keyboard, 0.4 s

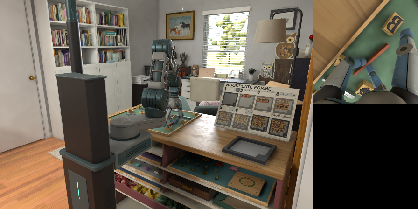R 108 474 1347, 0 100 0, -82 0 57, 4, tips 0 -11 158, 117 0 144, 0 12 158, -117 0 144. Base. Camera 500, 0 26 97, 100 1 0

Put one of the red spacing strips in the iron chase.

> d1 r25 s1 x4 index -7 0 5 ring 7 0 5
